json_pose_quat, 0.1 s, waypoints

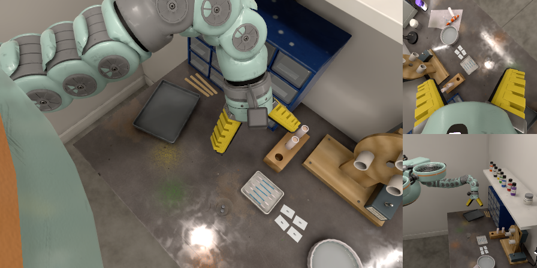R 336 -513 322, -45 -28 -85, -24 95 -19, 87. Camera 171 -402 699, 42 -4 -91, -1 -100 4
{"arm": {"position": [0.336, -0.513, 0.322], "rotation": [0.246, 0.093, -0.957, 0.121], "gripper": 0.087}}

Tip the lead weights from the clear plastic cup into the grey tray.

{"arm": {"position": [0.330, -0.519, 0.300], "rotation": [0.306, 0.135, -0.931, 0.147]}}
